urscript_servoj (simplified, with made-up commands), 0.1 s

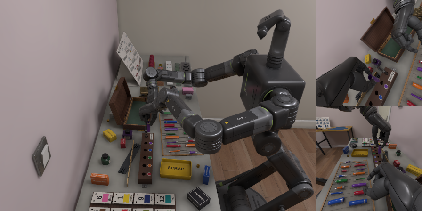R joints 52 27 -32 64 93 -100 -32, 471 -158 115, -56 22 -80, 36 93 1, 11, tips 15 28 124, 15 65 126, 6 43 74, -10 40 66, -22 39 60. L joints 86 27 -88 94 58 -61 45, 545 19 163, 3 1 -100, -88 48 -2, 3, tips 16 -35 124, 16 -60 126, 6 -45 63, -10 -43 56, -22 -42 51. Torso joints 313. Base. Camera 493 1087 980, 0 -83 -56, -100 -2 2
right: servoj([0.9049, 0.4644, -0.5586, 1.1236, 1.6225, -1.7469, -0.5641])
right: rq_move(226)
right: set_thumb([0.015, 0.028, 0.124])
right: set_index([0.015, 0.065, 0.126])
right: set_middle([0.006, 0.043, 0.074])
right: set_ring([-0.010, 0.040, 0.066])
right: set_little([-0.022, 0.039, 0.060])
left: servoj([1.4936, 0.4688, -1.5430, 1.6432, 1.0059, -1.0642, 0.7929])
left: rq_move(246)
left: set_thumb([0.016, -0.035, 0.124])
left: set_index([0.016, -0.060, 0.126])
left: set_middle([0.006, -0.045, 0.063])
left: set_ring([-0.010, -0.043, 0.056])
left: set_little([-0.022, -0.042, 0.051])
set_torso([0.313])
set_base([0.000, 0.000, 0.0000])

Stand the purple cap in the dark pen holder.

right: servoj([0.9052, 0.4653, -0.5579, 1.1260, 1.6234, -1.7478, -0.5621])
right: set_thumb([0.015, 0.029, 0.124])
right: set_index([0.016, 0.065, 0.125])
right: set_little([-0.021, 0.039, 0.060])
left: servoj([1.4409, 0.4548, -1.5951, 1.5595, 0.9840, -0.9739, 0.7573])
left: rq_move(255)
left: set_thumb([0.017, -0.044, 0.121])
left: set_index([0.017, -0.051, 0.123])
